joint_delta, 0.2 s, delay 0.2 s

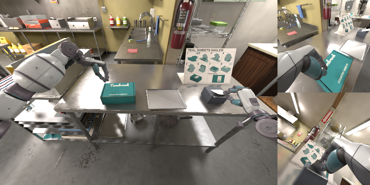R joints 69 94 -80 115 -64 -46 147, 663 -554 127, 85 -3 -53, 53 -2 85, 0, tips 21 48 152, 30 63 155, 6 65 154. L joints 81 48 -43 88 90 -77 8, 774 231 159, -30 -33 -89, -85 52 10, 0, tips 21 -50 153, 30 -64 155, 6 -63 154. Torso joints 472. Base. Head 0 42. Camera 204 0 550, 74 0 -67, 0 -100 0

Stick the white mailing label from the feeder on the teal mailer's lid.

R519510561585637522362500t502514496i499487495m500497498 L500499499499499500500501t501497500i500503499m500500500 B500500500
